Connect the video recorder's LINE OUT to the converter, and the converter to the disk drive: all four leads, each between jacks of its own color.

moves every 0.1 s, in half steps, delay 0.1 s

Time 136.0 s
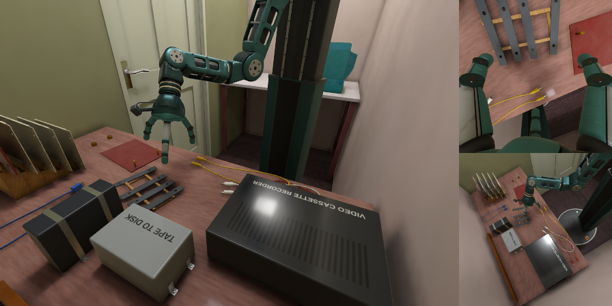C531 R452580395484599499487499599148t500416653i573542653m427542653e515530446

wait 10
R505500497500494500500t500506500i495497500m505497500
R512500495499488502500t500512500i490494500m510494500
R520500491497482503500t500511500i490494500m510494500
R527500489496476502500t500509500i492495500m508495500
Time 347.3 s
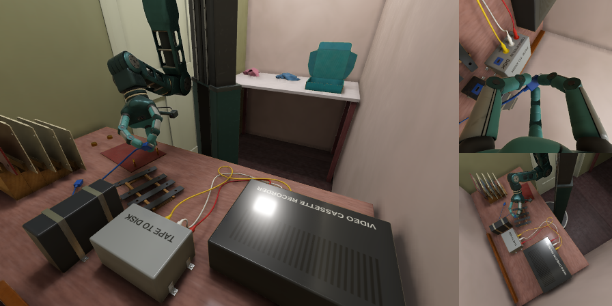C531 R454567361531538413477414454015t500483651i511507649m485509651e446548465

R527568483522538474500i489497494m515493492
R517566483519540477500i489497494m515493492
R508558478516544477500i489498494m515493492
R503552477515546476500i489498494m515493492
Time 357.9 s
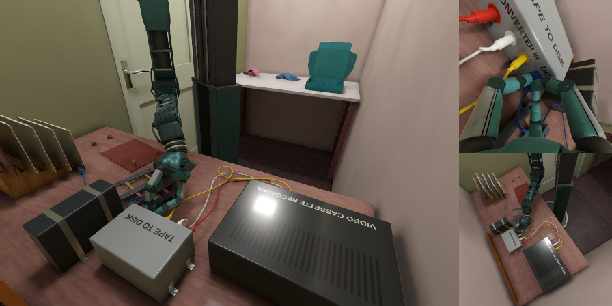C531 R452597343466557425409462513005t500485650i500500642m485509651e440550452

R489498475
R491500477
hold
R490496481497500500500
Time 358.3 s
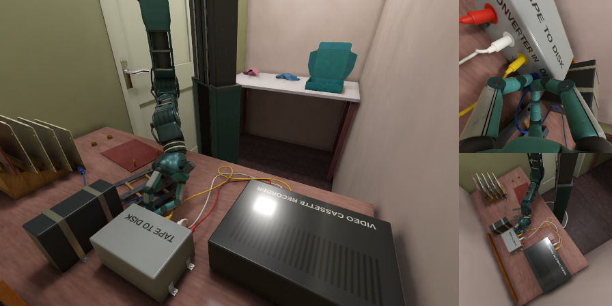C531 R451597342465557426409461514006t500485650i500500642m485509651e440550451

hold
hold
R496498492
R500498500t500515492i494497496m522487487
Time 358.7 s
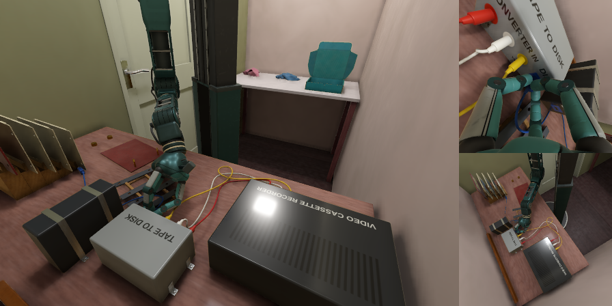C531 R452597342465557425409461514005t500485650i500500643m485509652e440550451

R500498500t500505497i498499498m508495496
Rt500499500i500500499m499500500
Rt500499500i501500500
Rt500499500i502501501m499501500
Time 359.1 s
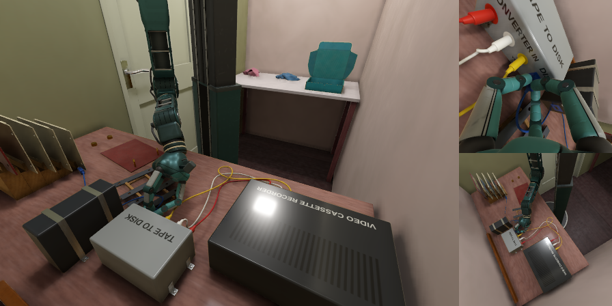C531 R452597342465556425409461514008t500483651i499500642m483510652e440550452

Rt500499500i503502501
Rm499500499
Rt500499499
hold
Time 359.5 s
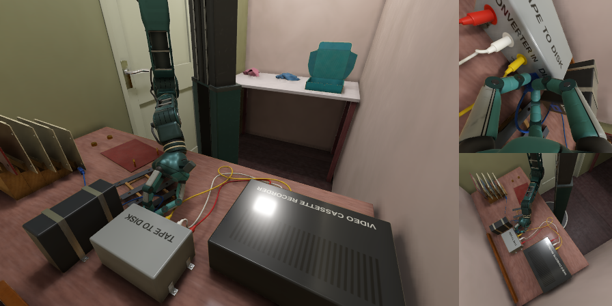C531 R452597342465556425409461514012t500481650i503502643m482511652e440550452

hold
Rt500499501i508504504
R502498507t500498502i510506506m499500501
R507492514i509505505
R512482523t500498501i508504504
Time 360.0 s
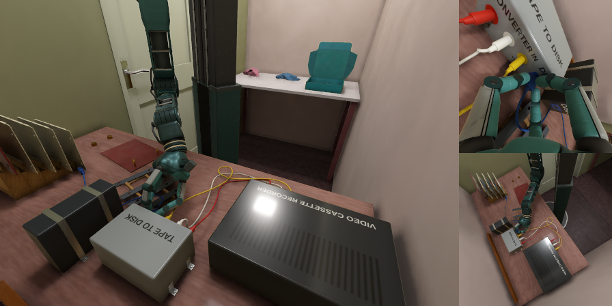C531 R453595344465556425409461514021t500479652i512507648m481511652e439550453

R516474531i507504503
R519470539i506503503
R521468541t500499500i504502502
R516476531
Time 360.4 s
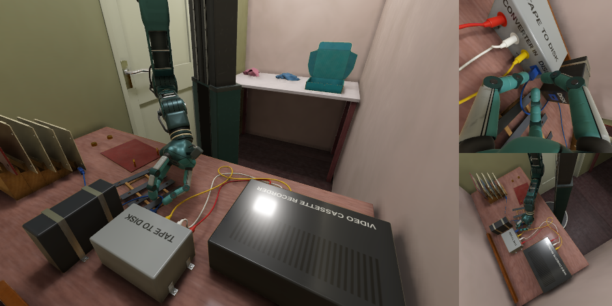C531 R456590352465556425409461514027t500478652i518510652m481511652e436549459

R509484518i502501501
R505492509
hold
R502498501
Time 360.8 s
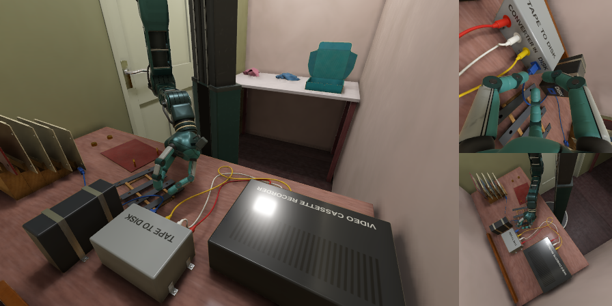C531 R458588354465556425409461514028t500477652i520511652m481511652e434549460

hold
hold
hold
R497500500500496503500t500504500i496498500m503498500
R494500501502490507500
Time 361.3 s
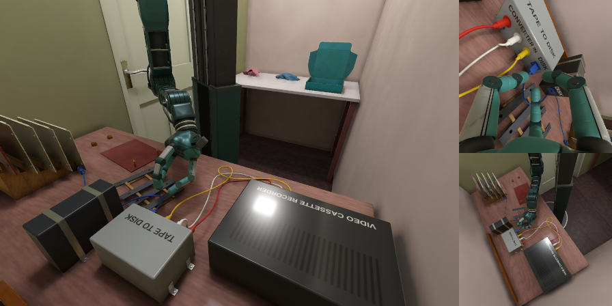C531 R457587355465555424409460512025t500480652i518510653m482510653e434549460

R491498505503484513500t500501500i497498499m503498499
R488498505502480517500t500507497i490494495m511494495
R484498507502474520500t500501500i498499499m502499499
R481496508503470521500t500505498i494496497m506497497
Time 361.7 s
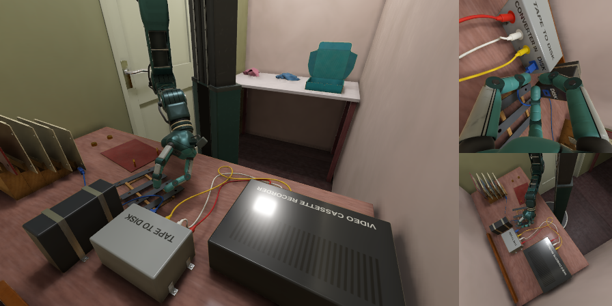C531 R455587356472553420415448496013t500484651i512507650m488507650e435548463

R479496506502468523500t500507497i491495496m508495496
R478496508504466524500t500498502i504502503m496502503
R478496508504466524500t500495503i507504504m493504504
R478498508502466523500
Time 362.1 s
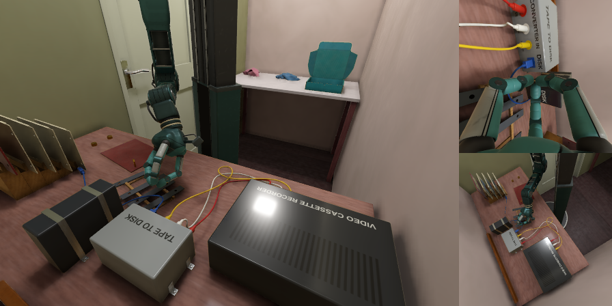C531 R451586357482551416427436477013t500484652i512507651m488507651e438547467

R478498508502466523500
R476498507502466523500
R475498508502466523500
R475500508502466523500
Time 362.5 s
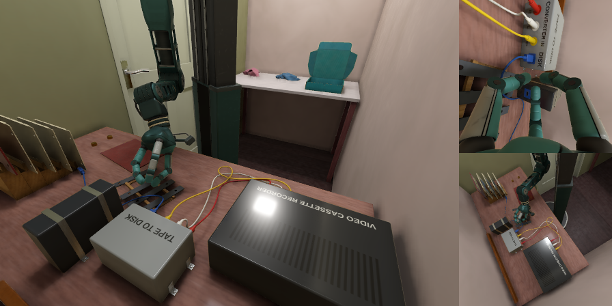C531 R446586359497550414447426459019t500482652i515509652m485509652e443547467

R475500508502466523500
R472500508502466523500
R472500508502466523500
R472502508503466521500
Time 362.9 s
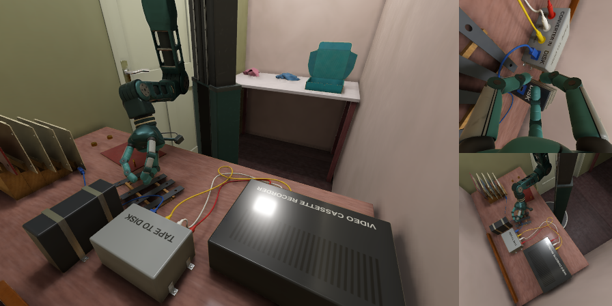C531 R440586361512553416476419446019t500482652i515509652m484509652e447548464

R472502508503466521500
R471502507503464521500
R472502508505464519500
R471502507503464518500
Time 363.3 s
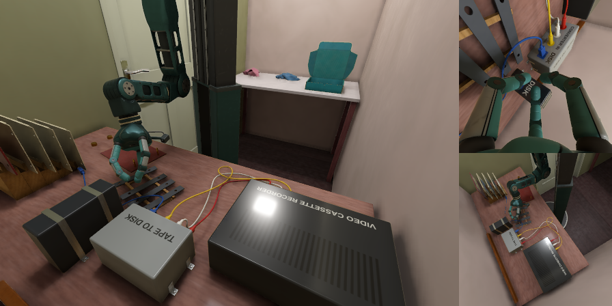C531 R435586363525557422500419441019t500482652i515509652m484509652e447549457

R471504507503464518500
R470506509505464519500
R471504507505464519500
R471504507505464519500
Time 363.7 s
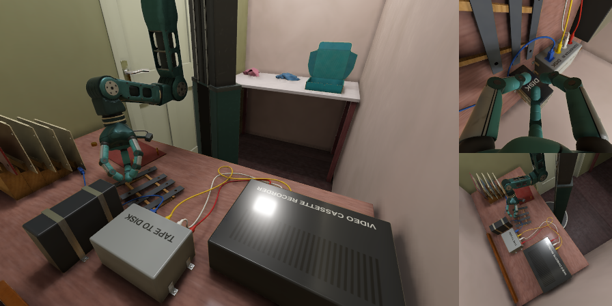C531 R428588365538564434531423443019t500482652i515509652m484509652e445550450

R471504507506464518500
R471504504506464518500
R472506503506464518500
R472506503509464518500
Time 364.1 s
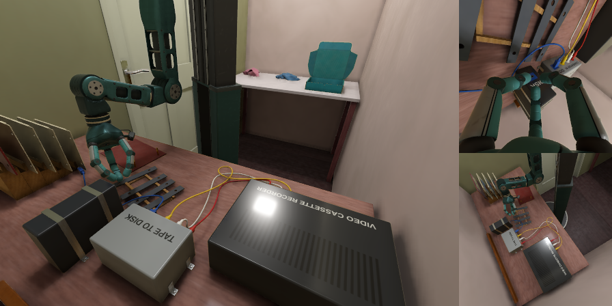C531 R422589367545572446552430451019t500482652i515509652m484509652e441551443

R475504502509464518500
R475504502507464516500
R473504501509464515500
R473504501510464516500
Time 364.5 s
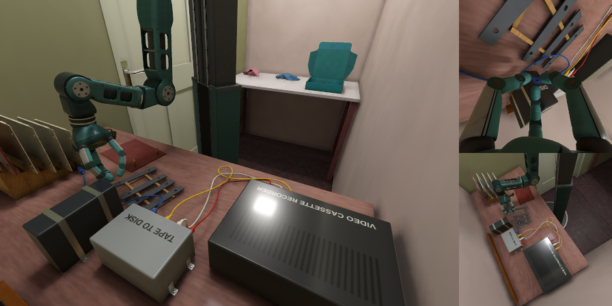C531 R415590368548581467574442466019t500482652i515509652m484509652e436550436

R476504501510464516500
R477504499511464515500
R477504499513464516500
R476506501513464516500
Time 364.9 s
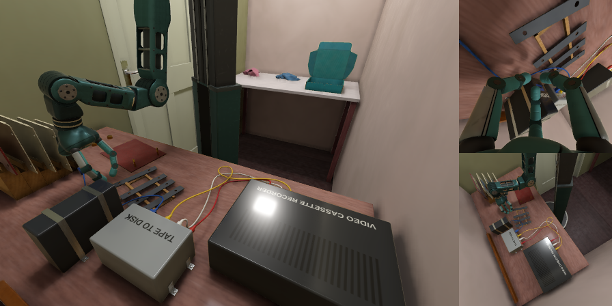C531 R411591368545588485586453482019t500482652i515509652m484509652e432549429

R477506502511464515500
R479504501511464515500
R477506499511466515500
R479506501511466515500
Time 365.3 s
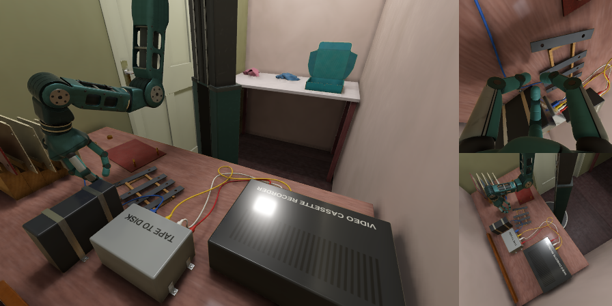C531 R405593369535593507593464505019t500482652i515509652m484509652e431547424

R479506501511464515500
R477508502514464514500
R477508502514464514500
R477508502513464513500
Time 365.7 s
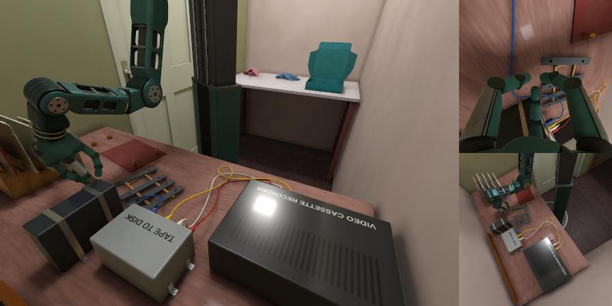C531 R399594370521595525592472528019t500482652i515509652m484509652e430546421

R476508504513464513500
R475510505513464513500
R475510505513466513500
R475510505511466512500
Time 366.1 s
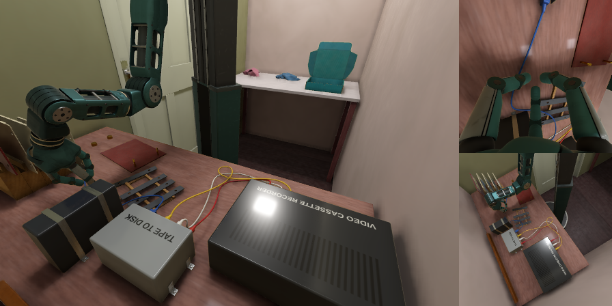C531 R394596371506593536585476547019t500482652i515509652m484509652e431546419

R478508505510470510500
R482506506508476509500
R486504504506484505500
R493504502503490503500
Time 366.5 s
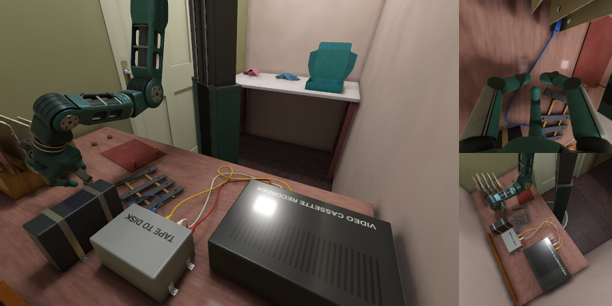C531 R389598373492590542576478561019t500482652i515509652m484509652e432546420

R494502501502494501500
R497500500502496501500
hold
hold
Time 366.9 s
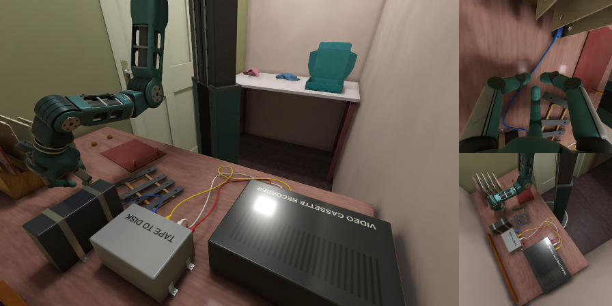C531 R389598373490590543574478563019t500482652i515509652m484509652e432547420

hold
R498512509
R494524516
R493532518499502502500
R494534513t500503500i498499500m502499500
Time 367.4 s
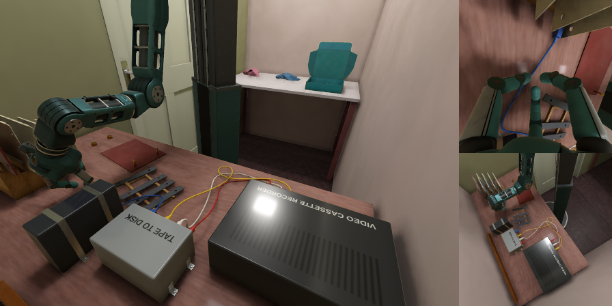C531 R388602375490590543575478563019t500482652i515509652m484509652e432547423

R496528507t500503499i497498499m503498499
R499520502t500506497i492496496m508496496
R500510500t500501500i499500500m501500500
Rt500502500i497498499m503498499
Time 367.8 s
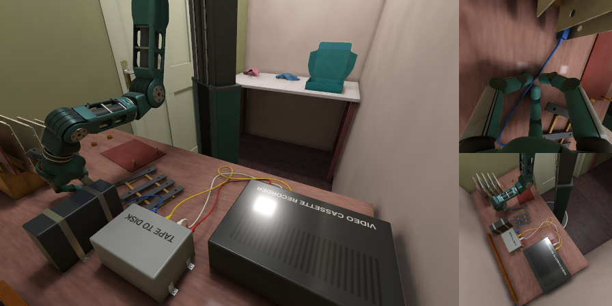C531 R387607376490590542575479563008t500488650i510506650m489506650e432547423

Rt500503499i495497497m505497497
Rt500504499i493496497m506496497
Rt500504499i493496497m506496497
Rt500503499
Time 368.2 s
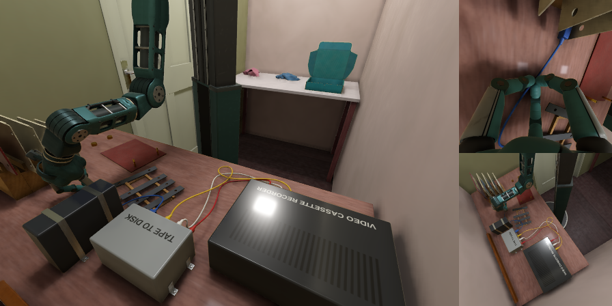C531 R387607376490590542575479563000t500491650i506504649m493504649e432547423

Rt500504499m505497498
Ri496498498
hold
Rt500504498i495497497m506496497
R499502502
R503502497
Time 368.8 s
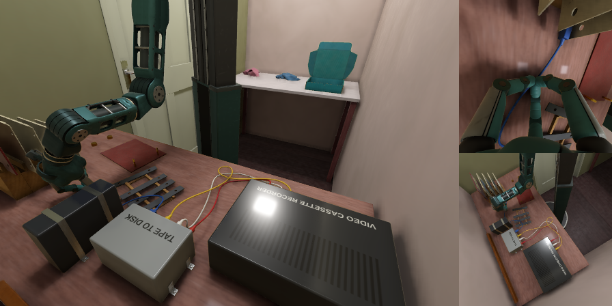C531 R387607376490590542575479563000t500491650i505503649m493504650e432547423

R506502489500502500500t500504498
R511500480498504499500
R516500471497508497500
R519502464496510499500
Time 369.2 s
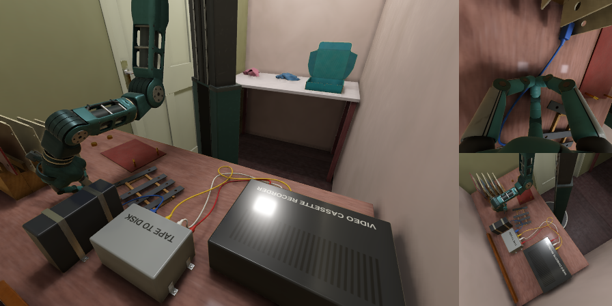C531 R390607373492591542577479560000t500492650i506503649m493504650e432547420

R520502460496510499500
R517500460496510499500
R516500459494510501500
R513500459494512501500
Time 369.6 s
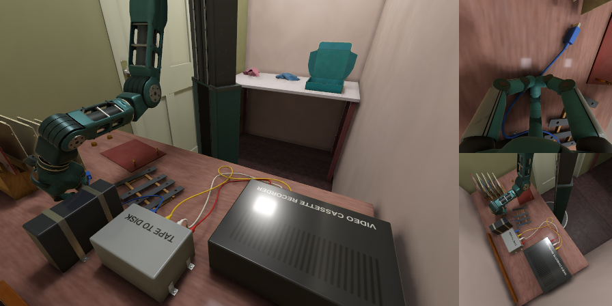C531 R393607365495592540581480556000t500492650i506503649m493504650e431544413

R512500458493512499500
R512500458493512499500
R509500458493514499500t500502499i498499499m503498498
R506500461493512499500t500499501i500500501m501500500
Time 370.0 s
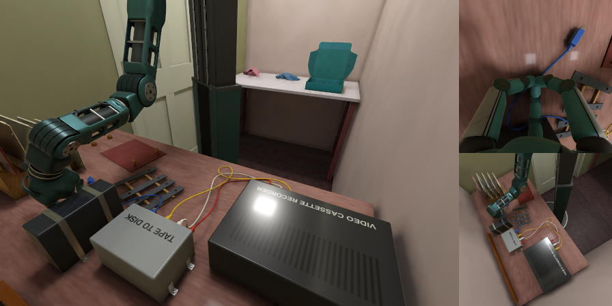C531 R396607354499594535586483548000t500492650i506504649m493504650e430540405

R507500467496510499500
R505500478496506499500
Rt500502500i498499499m503498499
R501502498t500503499i496498498m504498498
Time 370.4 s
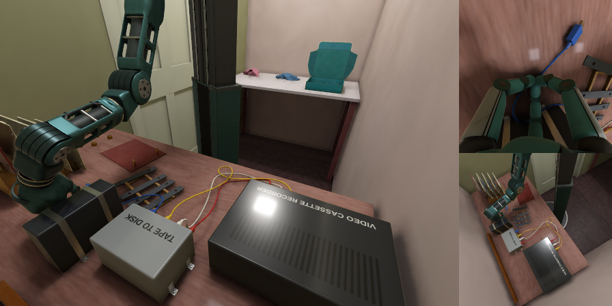C531 R397607349501595532588484544001t500491651i507504651m492504651e430538401

Rt500504498i495497497m505497497
Rt500505498i494496497m506496497
Ri493496496m507496496
Rt500504498i494497497m506497497
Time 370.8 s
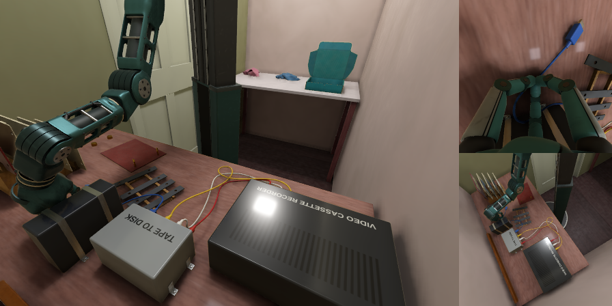C531 R397607349501595532588484544000t500492651i506504650m493504651e430538401

Rt500505497i493496496m507496496
Rt500506497m508495495
hold
Rt500505498m507496496
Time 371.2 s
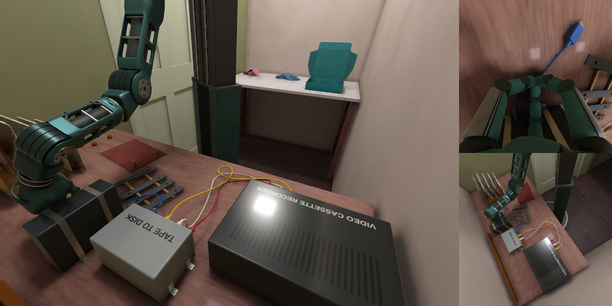C531 R397607349501595532588484544000t500492651i506504650m493504651e430538401

R493502499m508496496
R483502496
R477502494500498500500i492496496
R475502492t500505497
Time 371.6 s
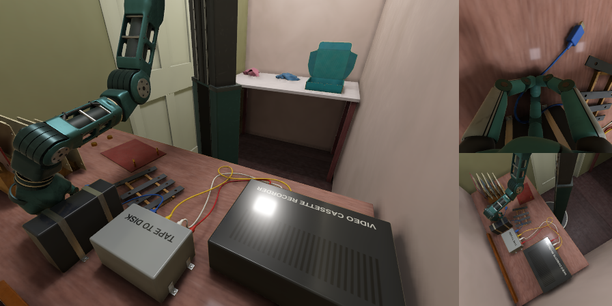C531 R395607349501595532588484544000t500493651i506504650m493504651e428537400

R481500495500498500500t500503498i494496496m506497496
R488500498t500496500i502501499m498501499
R496496499t500487501i510506501m490506501
R500494500t500485502i513507502m487507502
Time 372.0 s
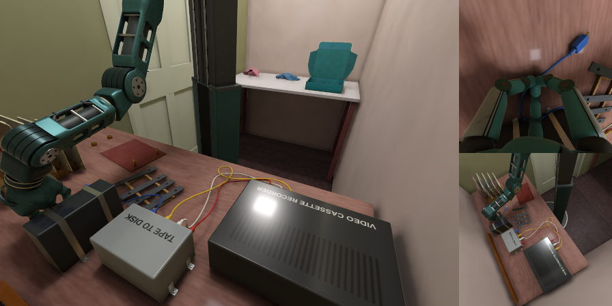C531 R392607348501595532588484545001t500491650i508504650m492505650e427536399

R500486503
R501476508502500501500t500494501
R499470517507498501500t500498500
R498468527516492500500
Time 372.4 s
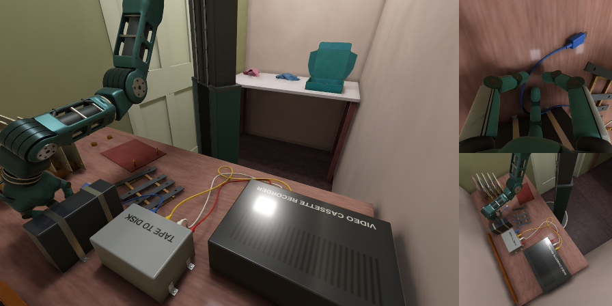C531 R392602350500594534587484546029t500477652i519511652m481511653e427537401

R498474534524488502500t500501500
R499486536529486503500
R500494534532486503500
R500498534532486503500
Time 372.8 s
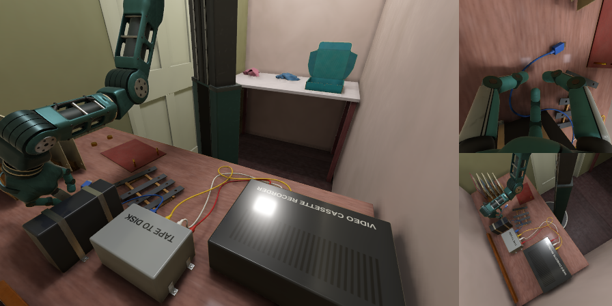C531 R391598358494585552583475550029t500477652i520511652m480511653e428537400

R499498533532486503500
R500498528529488503500
R499498523522490502500
R499498517514494501500
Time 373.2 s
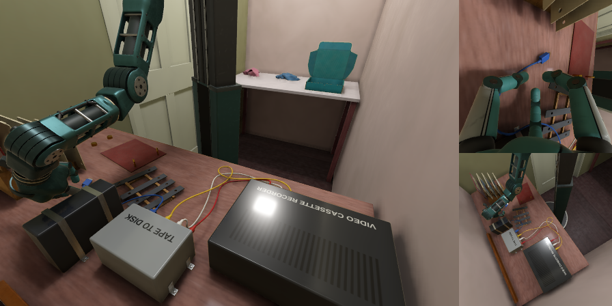C531 R391597365487573568579466551029t500478652i520511652m480511653e429535397

R501500511507496501500
R502500504503498500500
R500500503
hold
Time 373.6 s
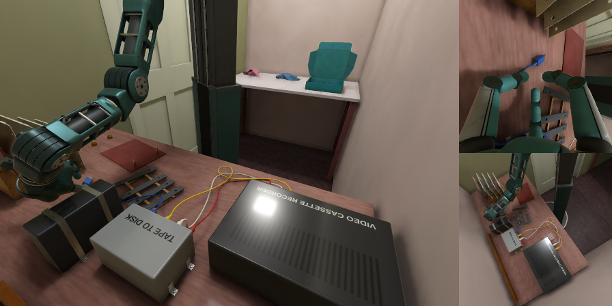C531 R391597366486570570578464551029t500478652i520511652m480511653e429535397

hold
hold
hold
hold
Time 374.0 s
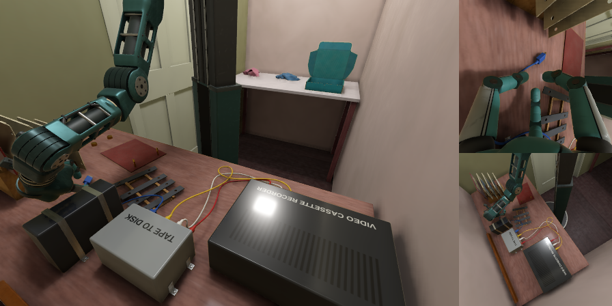C531 R391597366486570570578464551029t500478652i520511652m480511653e429535397

hold
hold
hold
hold
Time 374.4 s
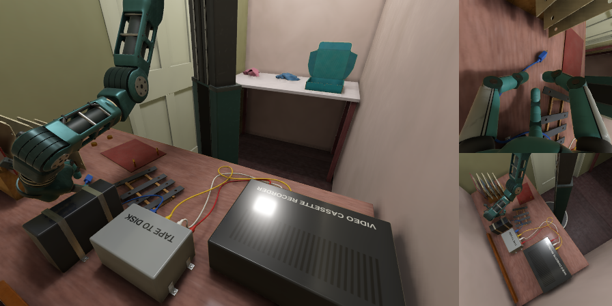C531 R391597366486570570578464551029t500478652i520511652m480511653e429535397

hold
hold
hold
hold
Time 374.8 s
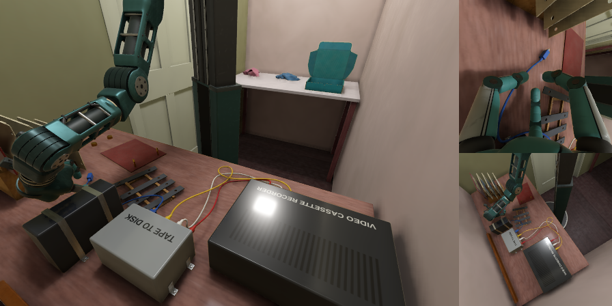C531 R391597366486570570578465551029t500478652i520511652m480511653e429535397

hold
hold
hold
hold
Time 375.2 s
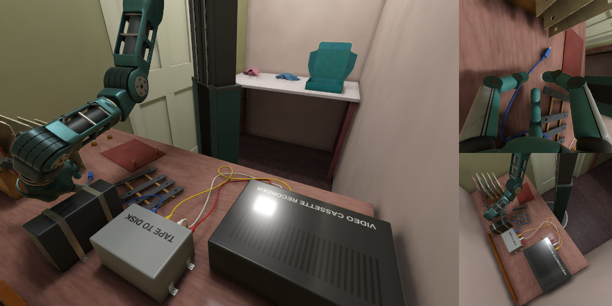C531 R391597366486570570578465551029t500478652i520511652m480511653e429535397

hold
hold
hold
hold
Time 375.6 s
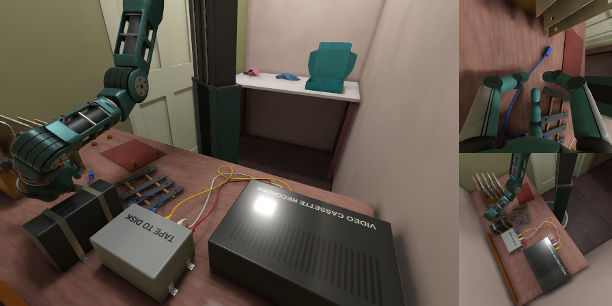C531 R391597366486570570578465551029t500478652i520511652m480511653e429535397

hold
hold
hold
hold
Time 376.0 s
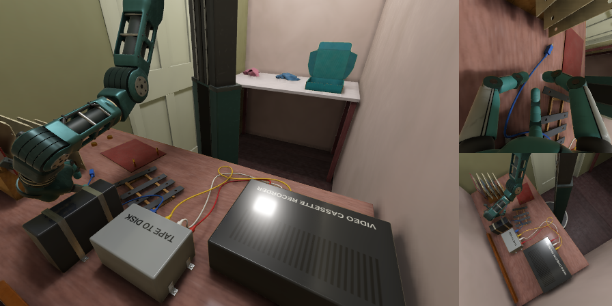C531 R391597366486570570578465551029t500478652i520511652m480511653e429535397

hold
hold
hold
R498502512500496503500t500501500i499500500m501499500
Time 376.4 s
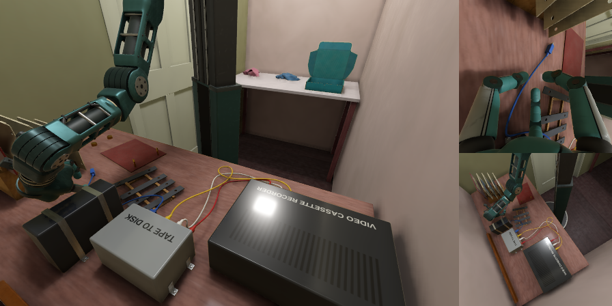C531 R391597366486570570578465551029t500478652i520511652m480511653e429535397

R495502525499494504500t500501500
R491502539496490505500t500504499i495497498m505497498
R489502548495488506500t500502500i499499500m502499500
R490502556495488509500i499499500m502499500
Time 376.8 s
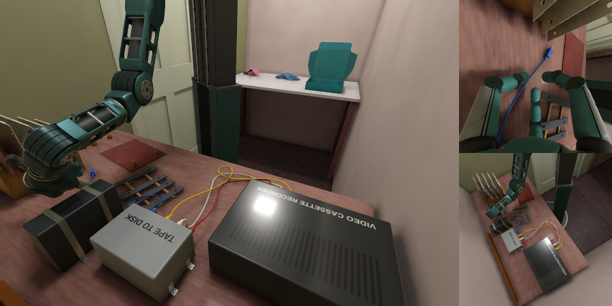C531 R389597374478571567576469558022t500480652i517510651m483510652e432542409

R489502558495488509500t500503499i496498499m505497498
R488502555496488507500t500499500i501500500m501500500
R490504546496488507500t500503499i497498499m504498499
R493502533496492505500t500500501i500500501m498501501
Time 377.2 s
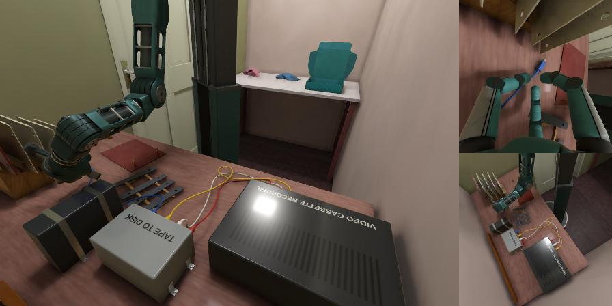C531 R387598384469572562572475565019t500481652i516509651m486508651e436548425

R496502520499494502500t500501500i498499500m501499500
R497502510t500499501i501500501m498501501
R499502504
R499500502499500502500
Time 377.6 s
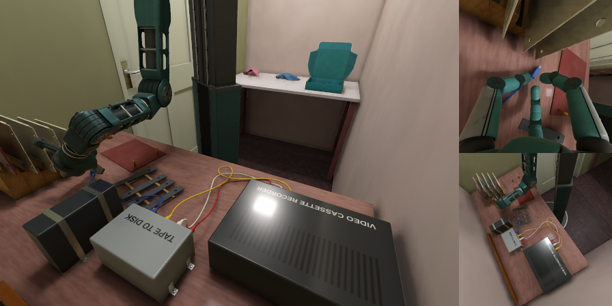C531 R386598388466572560570477568019t500482652i515509652m485509652e437549429

hold
hold
hold
R495508512t500499500i502501500m498501500
